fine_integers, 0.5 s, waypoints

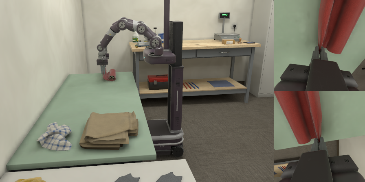R 530 -111 235, 1 0 -100, 100 4 1, 8. L 524 119 226, -1 0 -100, -100 -4 1, 8. Base. Camera 301 2228 759, -3 -95 -32, -100 4 -2
53045,-11105,23458,21664,22640,140,788,52389,11878,22598,22589,-21749,-176,793,0,0,0

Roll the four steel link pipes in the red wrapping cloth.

49790,-11257,25012,21731,22630,162,709,49507,11666,24117,22594,-21852,-91,772,-5,-17,0
